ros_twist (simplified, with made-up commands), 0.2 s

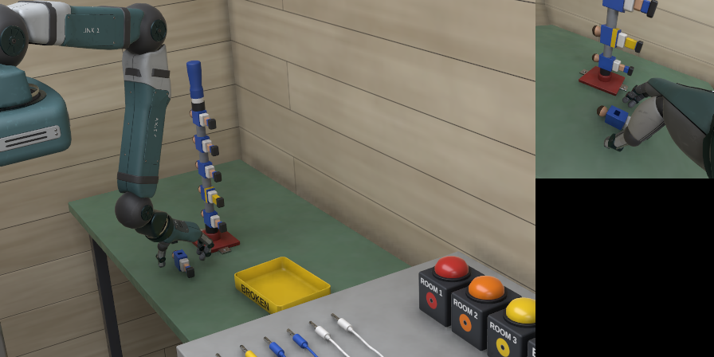R 420 182 730, 6 42 -90, 99 -13 0, 75, tips 15 1 124, 21 92 125, 4 92 125. Base. Camera -279 -1469 1600, 46 81 -37, 85 -52 -8

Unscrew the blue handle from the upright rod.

twist: {linear: {x: -0.004, y: -0.058, z: 0.146}, angular: {x: -0.01, y: 0.00, z: -0.12}}
gripper: {position: 0.075}
thumb: {thumb_x: 0.000, thumb_y: 0.000, thumb_z: 0.000}
index: {index_x: 0.000, index_y: 0.000, index_z: 0.000}
middle: {middle_x: 0.000, middle_y: 0.000, middle_z: 0.000}
cmd_vel: {linear: {x: 0.000, y: 0.000}, angular: {z: 0.00}}
